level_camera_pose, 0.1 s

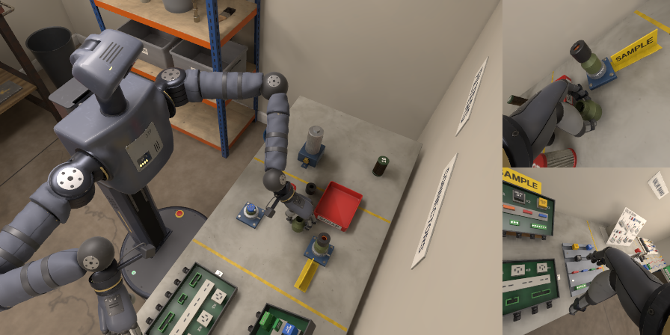R -275 904 195, 0 100 0, 35 0 -94, 96, tips 15 -12 123, 21 106 124, 4 106 125, -13 107 122, -28 104 102. L 168 1106 563, 0 100 0, -94 0 35, 37, tips 15 -21 124, 24 -74 125, 5 -74 125, -10 -41 58, -21 -40 53. Base. Camera 1141, 0 81 59, 100 0 0
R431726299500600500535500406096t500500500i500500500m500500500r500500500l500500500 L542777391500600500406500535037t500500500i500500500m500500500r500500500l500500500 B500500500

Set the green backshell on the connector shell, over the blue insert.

L540770391500600500402500522023t501478494i499512497m501512496r499499498l500499499
